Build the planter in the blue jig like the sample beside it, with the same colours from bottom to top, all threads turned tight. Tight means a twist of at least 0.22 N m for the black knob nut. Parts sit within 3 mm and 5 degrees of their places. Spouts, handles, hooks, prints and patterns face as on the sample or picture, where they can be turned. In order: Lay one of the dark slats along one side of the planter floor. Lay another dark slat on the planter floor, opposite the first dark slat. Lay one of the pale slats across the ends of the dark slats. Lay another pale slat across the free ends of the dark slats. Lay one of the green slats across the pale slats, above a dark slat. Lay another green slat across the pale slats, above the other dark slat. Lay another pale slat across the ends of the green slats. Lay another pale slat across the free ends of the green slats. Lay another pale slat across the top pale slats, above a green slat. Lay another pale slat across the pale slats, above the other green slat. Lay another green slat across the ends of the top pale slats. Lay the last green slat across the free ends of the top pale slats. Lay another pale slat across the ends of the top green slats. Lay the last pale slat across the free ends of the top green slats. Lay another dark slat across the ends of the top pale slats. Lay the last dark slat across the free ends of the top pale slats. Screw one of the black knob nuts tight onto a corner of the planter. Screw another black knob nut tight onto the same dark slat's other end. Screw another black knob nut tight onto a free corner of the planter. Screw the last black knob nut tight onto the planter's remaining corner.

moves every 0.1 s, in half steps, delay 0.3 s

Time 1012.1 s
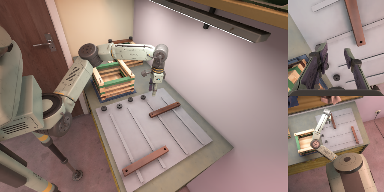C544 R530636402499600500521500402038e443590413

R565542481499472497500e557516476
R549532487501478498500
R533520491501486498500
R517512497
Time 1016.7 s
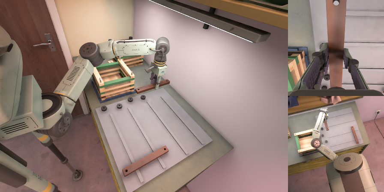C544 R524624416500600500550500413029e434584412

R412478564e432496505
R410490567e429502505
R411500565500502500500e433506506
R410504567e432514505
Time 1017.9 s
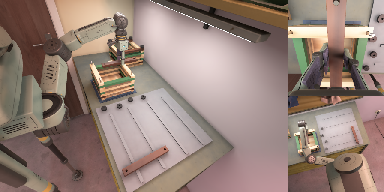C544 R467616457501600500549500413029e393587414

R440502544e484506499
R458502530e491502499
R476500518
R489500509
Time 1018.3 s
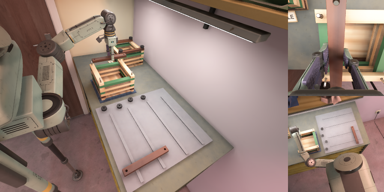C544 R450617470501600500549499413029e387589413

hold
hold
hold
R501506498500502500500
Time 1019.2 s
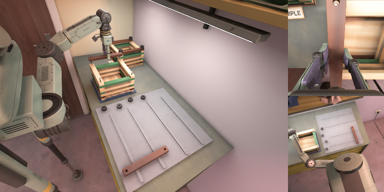C544 R445619474500600500548500412029e386590413

R500532500
R500524500
hold
hold
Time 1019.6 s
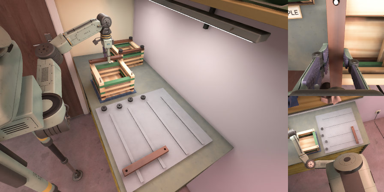C544 R445625474500600500548500412029e384594414

hold
R500502500500500500510
R500502500500500500509
hold
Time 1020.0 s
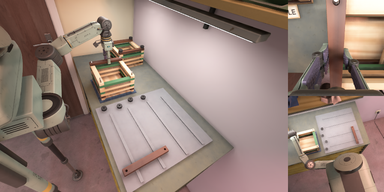C544 R445627474500600500548500412029e383595414

hold
R500494500e499488494
R500486500e504488498
R501468498e509484497
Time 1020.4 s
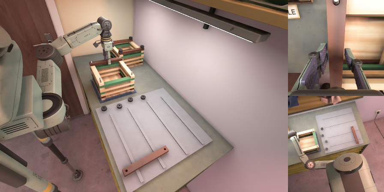C544 R445628474500600500548500412039e383595414

R502450497e517474497
R509440479
R523444451
R536462425
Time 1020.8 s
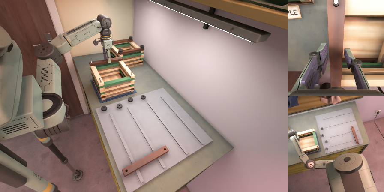C544 R445621473500600500548500412038e385591413

R543482411
R546496403
R546502403
R548502400
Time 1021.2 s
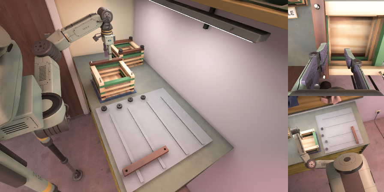C544 R452613459500600501548500412038e384587411

R547500401
R547500401497500501500e516504508
R547500401
R548502400
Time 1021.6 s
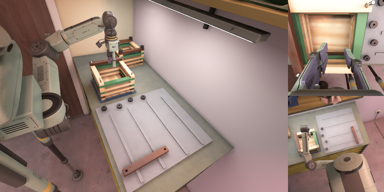C544 R462613438500600501548501412038e383587410

R548502400e532496509
R548502400
R548504402
R547508401
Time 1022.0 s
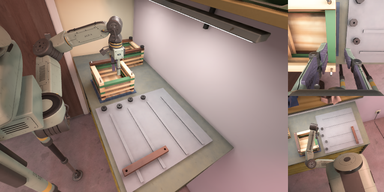C544 R472613417500600501548501412038e388586412

R546514403e554496509
R546522406e562504512
R547528404498498499500
R545532407
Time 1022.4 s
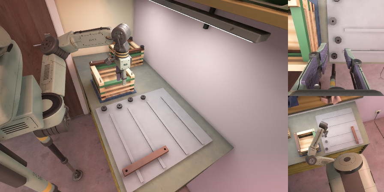C544 R481614396500600501548501412038e398583413

R545538407e572500504
R545542407e584512508
R544542412e585512502
R544542409e597522500
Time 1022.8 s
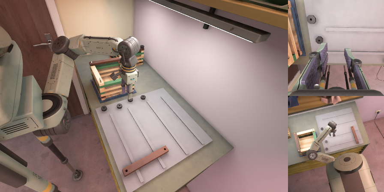C544 R491621375500600501549501413038e413582414

R542542408e597518492
R542542412e598522486
R543542411e601524478
R543542411e595516470
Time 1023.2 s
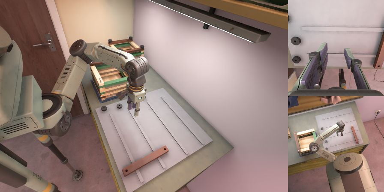C544 R501630356500600500549501413038e433585413

R544542409e592510460
R543540411e597530459
R542538412e593534454
R539536420e577518450
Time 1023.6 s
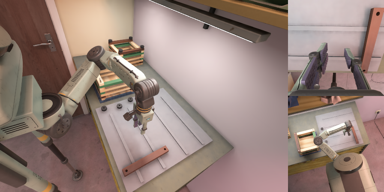C544 R510640336500600500549501413038e455589407

R532530435
R525522452
R516516470
R508508484
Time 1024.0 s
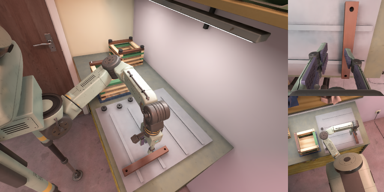C544 R518647319499600500549501413038e472593396

hold
hold
hold
R502504501
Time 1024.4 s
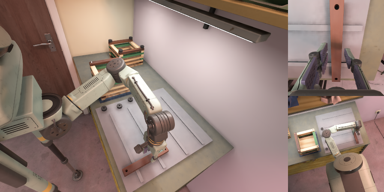C544 R520650314500600500549500413038e476594393

R500512500
R500524500
R500534500
R500540500
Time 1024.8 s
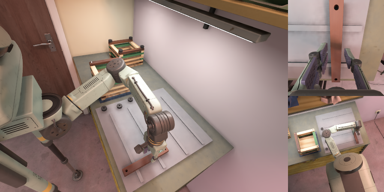C544 R520651314500600500549500413038e476595393

R500538500e503510502
R500528500
R500516500
R500508500
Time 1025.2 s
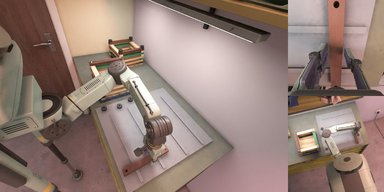C544 R520659314500600500549500413038e477598394

hold
hold
R500500500500500500482
hold
